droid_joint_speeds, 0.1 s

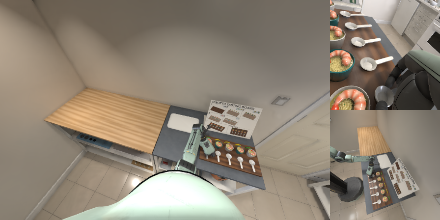R joints 10 24 61 -34 -99 131, 567 -224 30, 17 -14 -98, -75 -66 -3, 19, tips 23 29 130, 23 80 131, 8 54 76, -13 52 68. Torso joints 839. Base. Camera 107 21 939, 66 18 -73, 26 -96 0

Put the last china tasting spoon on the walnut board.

[0.01, 0.26, -0.47, 0.02, -0.04, -0.05, 0.97, 0.001, 0.009, 0.001, -0.005, -0.010, -0.003, 0.000, 0.000, 0.000, 0.000, 0.000, 0.000, 0.000, 0.000, 0.000, 0.00]
